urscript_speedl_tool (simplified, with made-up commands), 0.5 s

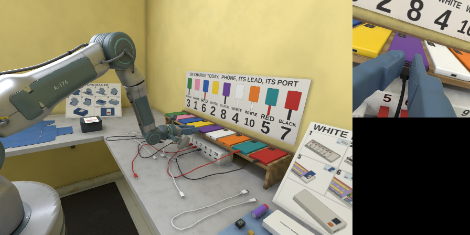R 114 311 843, 86 7 50, 50 -1 -87, 10. Base. Camera 426, 1 28 96, 100 -4 0

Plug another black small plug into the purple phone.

speedl(in_tool([-0.002, 0.001, 0.000, 0.00, -0.02, 0.00]), a=5)
rq_move(252)
set_base([0.000, 0.000, 0.000])
